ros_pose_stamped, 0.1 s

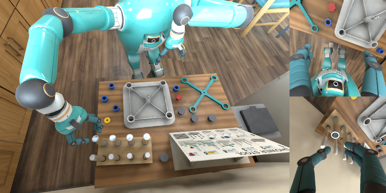R 619 -484 283, 31 17 -94, -49 87 0, 35, tips 0 -26 145, 12 25 146, -12 25 146. L 371 -22 245, 0 0 -100, 0 -100 0, 126, tips 0 75 145, 12 -74 147, -12 -74 147. Base. Camera 771 -358 787, -40 20 -89, 39 92 4
right_pose: {position: {x: 0.6186, y: -0.4839, z: 0.2831}, orientation: {x: -0.248, y: 0.952, z: 0.047, w: 0.174}}
right_gripper: {position: 0.0347}
right_thumb: {thumb_x: 0.0000, thumb_y: -0.0265, thumb_z: 0.1447}
right_index: {index_x: 0.0115, index_y: 0.0253, index_z: 0.1458}
right_middle: {middle_x: -0.0115, middle_y: 0.0253, middle_z: 0.1458}
left_pose: {position: {x: 0.3714, y: -0.0224, z: 0.2455}, orientation: {x: -1.000, y: 0.000, z: 0.000, w: 0.000}}
left_gripper: {position: 0.1261}
left_thumb: {thumb_x: 0.0000, thumb_y: 0.0751, thumb_z: 0.1454}
left_index: {index_x: 0.0115, index_y: -0.0740, index_z: 0.1466}
left_middle: {middle_x: -0.0115, middle_y: -0.0740, middle_z: 0.1466}
base: {forward: 0.0000, left: 0.0000, turn_left: 0.000}

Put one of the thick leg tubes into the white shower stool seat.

right_pose: {position: {x: 0.6239, y: -0.4879, z: 0.2670}, orientation: {x: -0.255, y: 0.948, z: 0.047, w: 0.183}}
right_gripper: {position: 0.0382}
right_thumb: {thumb_x: 0.0000, thumb_y: -0.0281, thumb_z: 0.1451}
right_index: {index_x: 0.0115, index_y: 0.0273, index_z: 0.1461}
right_middle: {middle_x: -0.0115, middle_y: 0.0273, middle_z: 0.1461}
left_pose: {position: {x: 0.3712, y: -0.0227, z: 0.2459}, orientation: {x: -1.000, y: 0.000, z: 0.000, w: 0.000}}
base: {forward: -0.0002, left: 0.0001, turn_left: 0.000}
